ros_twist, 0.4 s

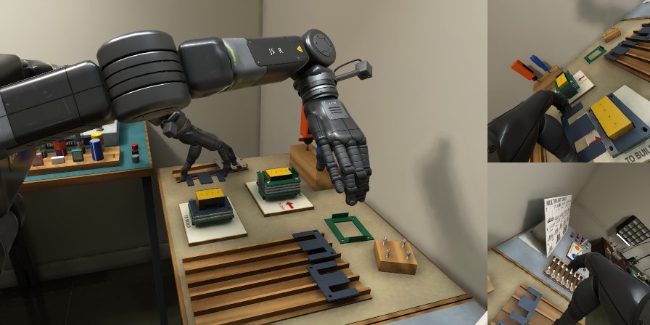R 631 -308 240, 0 -9 -100, 2 -100 9, 96, tips 16 -24 117, 21 94 125, 4 98 125, -13 117 116, -28 112 97. L 485 69 95, 8 0 -100, -100 2 -8, 91, tips 16 25 117, 21 -82 126, 4 -81 126, -13 -117 116, -28 -113 96. Base. Camera 321 -784 529, 26 87 -42, 96 -28 0

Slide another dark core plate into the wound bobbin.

right_twist: {linear: {x: 0.000, y: 0.000, z: 0.000}, angular: {x: 0.00, y: 0.00, z: 0.00}}
right_gripper: {position: 0.096}
right_thumb: {thumb_x: 0.000, thumb_y: 0.000, thumb_z: 0.000}
right_index: {index_x: 0.000, index_y: 0.000, index_z: 0.000}
right_middle: {middle_x: 0.000, middle_y: 0.000, middle_z: 0.000}
right_ring: {ring_x: 0.000, ring_y: 0.000, ring_z: 0.000}
right_little: {little_x: 0.000, little_y: 0.000, little_z: 0.000}
left_twist: {linear: {x: 0.000, y: -0.001, z: -0.035}, angular: {x: 0.01, y: 0.00, z: -0.01}}
left_gripper: {position: 0.076}
left_thumb: {thumb_x: 0.000, thumb_y: 0.000, thumb_z: 0.000}
left_index: {index_x: 0.000, index_y: 0.000, index_z: 0.000}
left_middle: {middle_x: 0.000, middle_y: 0.000, middle_z: 0.000}
left_ring: {ring_x: 0.000, ring_y: 0.000, ring_z: 0.000}
left_little: {little_x: 0.000, little_y: 0.000, little_z: 0.000}
cmd_vel: {linear: {x: 0.000, y: 0.000}, angular: {z: 0.000}}
